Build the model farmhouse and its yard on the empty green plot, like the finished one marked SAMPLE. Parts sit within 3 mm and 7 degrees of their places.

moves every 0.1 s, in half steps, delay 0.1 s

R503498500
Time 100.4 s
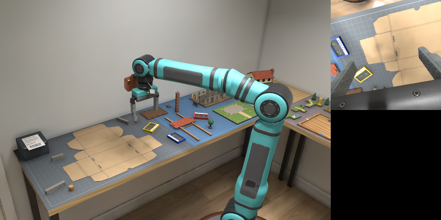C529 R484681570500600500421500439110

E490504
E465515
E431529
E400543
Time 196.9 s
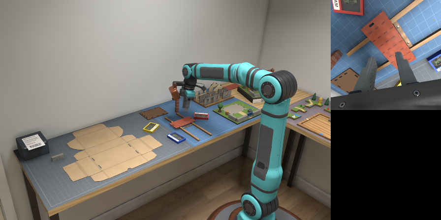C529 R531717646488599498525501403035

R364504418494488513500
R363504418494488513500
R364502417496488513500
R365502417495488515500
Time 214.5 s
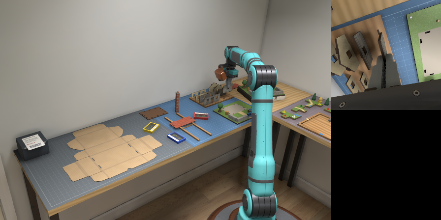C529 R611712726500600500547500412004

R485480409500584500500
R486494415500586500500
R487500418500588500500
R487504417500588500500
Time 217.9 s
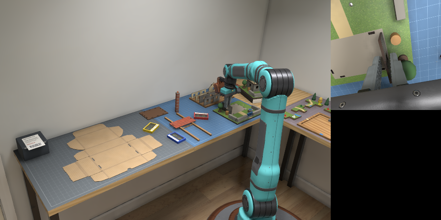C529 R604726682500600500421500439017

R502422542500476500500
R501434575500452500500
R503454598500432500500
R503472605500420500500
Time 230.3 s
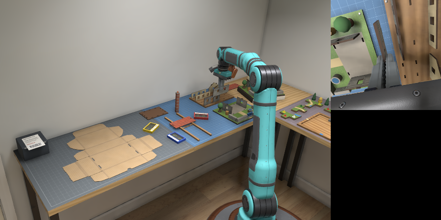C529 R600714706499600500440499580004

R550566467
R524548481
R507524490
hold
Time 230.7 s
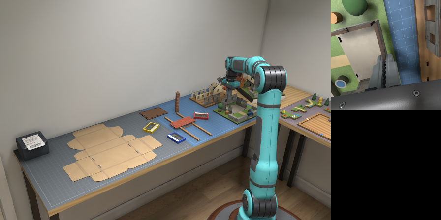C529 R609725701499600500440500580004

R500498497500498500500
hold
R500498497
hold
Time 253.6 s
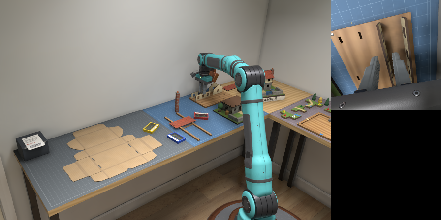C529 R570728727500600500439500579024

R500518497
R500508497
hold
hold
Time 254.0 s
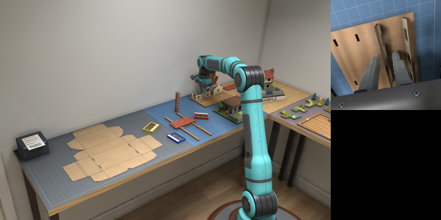C529 R570731727500600500439500579024

hold
R500496497500502500476
hold
hold
hold
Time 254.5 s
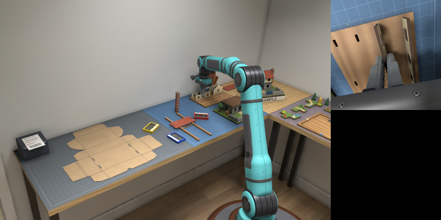C529 R570731727500600500440500580004

R502486497
R504466495
R520444483
R548428463
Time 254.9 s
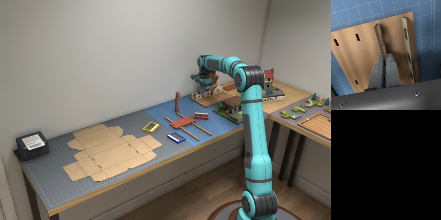C529 R571728726500600500440500580003

R582424441
R607430425
R619438415500498500500
R626446410
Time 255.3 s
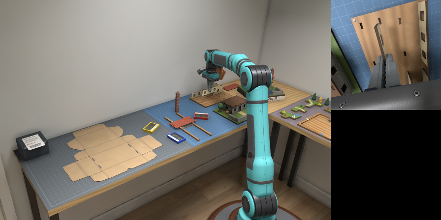C529 R585716717499600500440499580003

R621460413
R607478423
R579502442
R548526466
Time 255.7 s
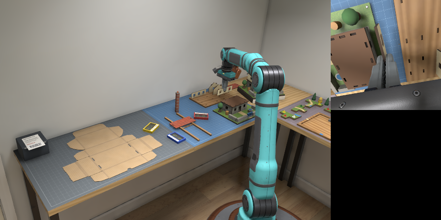C529 R605710703499600500439499579003

R522532484
hold
R501508496
hold
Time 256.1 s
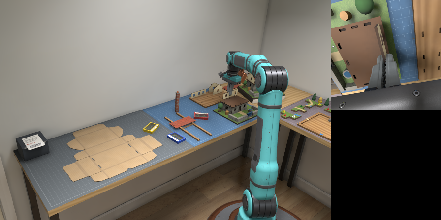C529 R609715700500600500439500579003

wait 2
R498498499
R500500497
R500502497
R500504497
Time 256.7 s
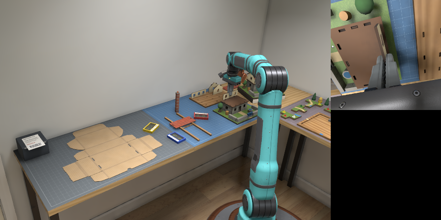C529 R609715700500600500439500579003

R500504497
R500504497
R500506497
R500506497
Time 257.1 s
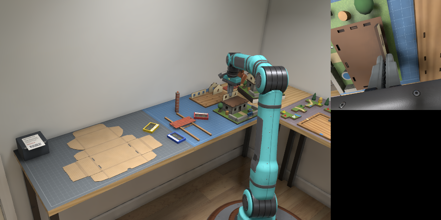C529 R609717700500600500439500579003

hold
R500502497
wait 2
R498502499501500498513
hold
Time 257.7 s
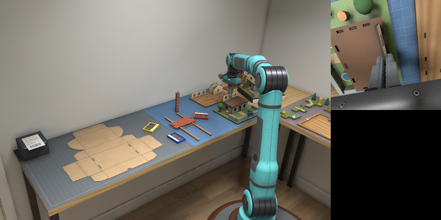C529 R609717700500600500439500579003

hold
R500496497500500500500
R501486496
R500468497
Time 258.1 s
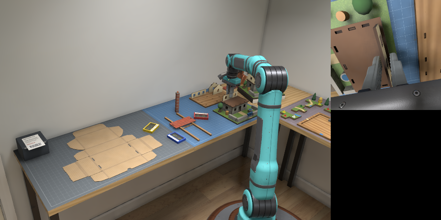C529 R609718700500600500439500579016

R498444499
R493420502
R479414514500500500508
R454426533
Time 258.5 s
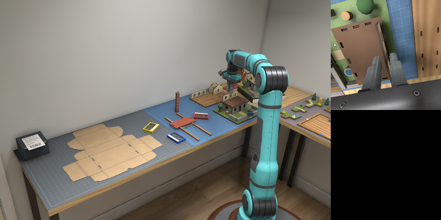C529 R609708700500600500439500579016

R426454554
R403484574
R387508585
R382528588
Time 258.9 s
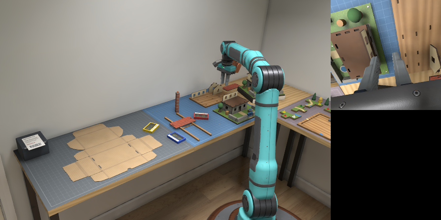C529 R596701710500600500439500579024

R383540587
R386550584
R395562578
R406576569
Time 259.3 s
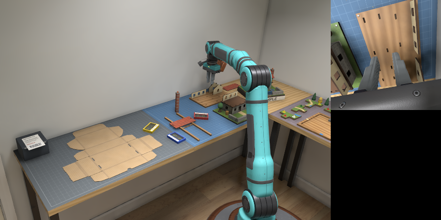C529 R576708726501600500439501579024

R428578551
R458570528
R481548511
R496524502
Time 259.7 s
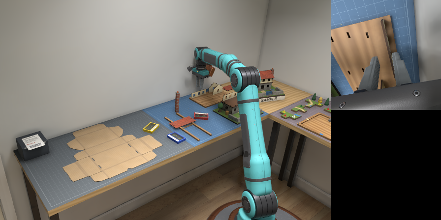C529 R564722735500600500439501579024

hold
hold
R500498497
hold
R500502497
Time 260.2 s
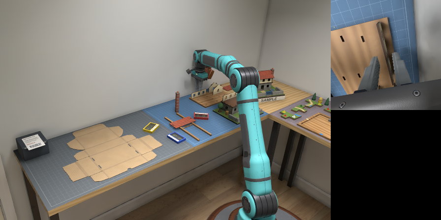C529 R564724735500600500439500579024

R500510497
R500520497
R500528497
R501526498
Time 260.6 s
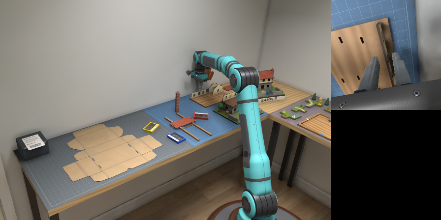C529 R564728735500600500439500579024

R501520498
R500512497
hold
hold
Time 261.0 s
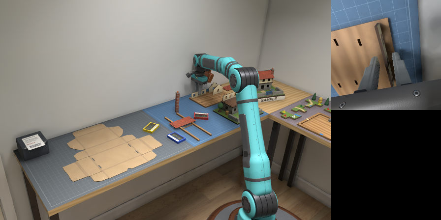C529 R564731735500600500439500579024

hold
R501498498500500500476
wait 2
R500496497
hold
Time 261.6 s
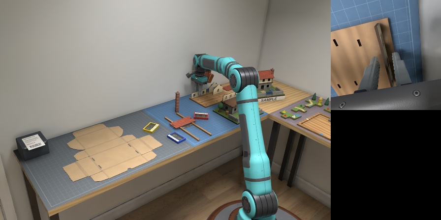C529 R564731735500600500439500579024

hold
hold
hold
R500494497
R500476497
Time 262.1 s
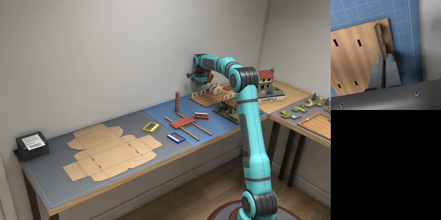C529 R564731735500600500439500579004

R505454494
R525428474
R552412452
R578410428
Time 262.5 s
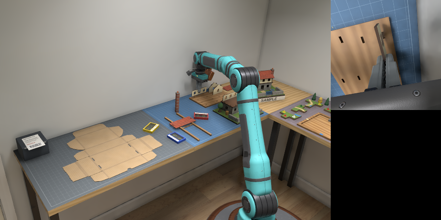C529 R566723733500600500439500579003

R595420412
R605434402
R611444398
R612450397
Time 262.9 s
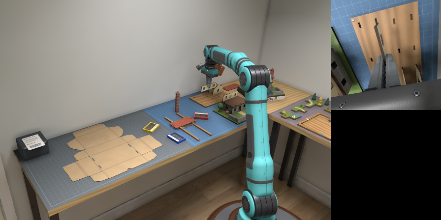C529 R583710718500600500439500579003

R613456395
R614462394
R616468395
R613482395
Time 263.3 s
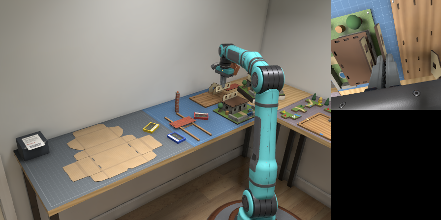C529 R602703700499600500439499579003

R607500400
R584530420
R559556447
R531568473
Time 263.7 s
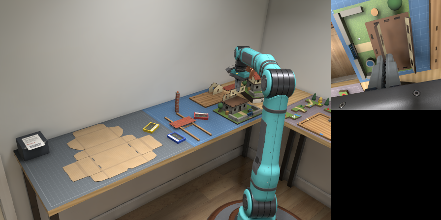C529 R620705685499600500439499579003

R511562489
R502540494
R500518497
hold
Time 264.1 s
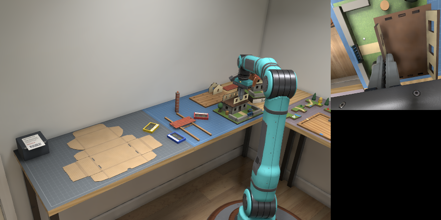C529 R622715683500600500439500579003

hold
R500498497
R501500498
R501502498
R501504498
R500504497
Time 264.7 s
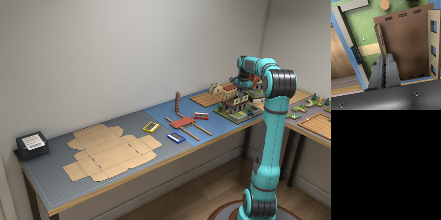C529 R622716683500600500439500579003

R500506497
R500506497
R500508497
hold
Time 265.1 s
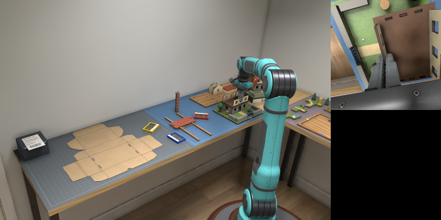C529 R622717683500600500439500579003

hold
hold
hold
R500502497500500500513
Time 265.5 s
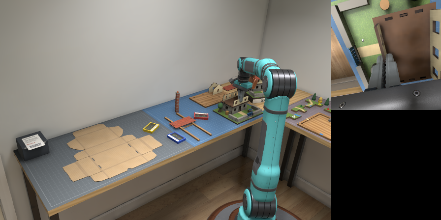C529 R622717683500600500439500579003

hold
hold
hold
R500492497
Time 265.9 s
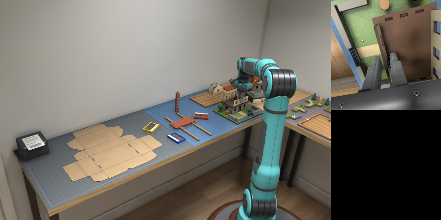C529 R622718683500600500439500579016

R500478497
R498458499
R499434502
R494416511502500501508
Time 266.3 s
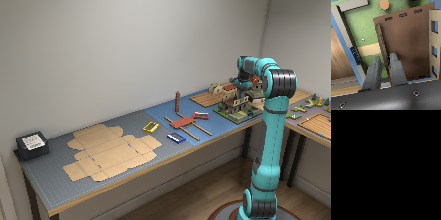C529 R622714683500600500439500579016

R486416537
R476428567500500500500
R465452602
R456472623
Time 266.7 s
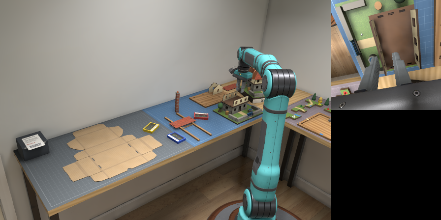C529 R620700690500600500439500579024

R451492634
R450504638
R450514638
R450518638
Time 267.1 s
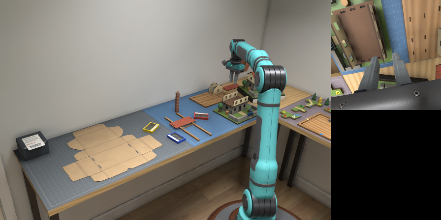C529 R612699714500600500439500579024

R452526635
R453536630
R457550618
R463562600
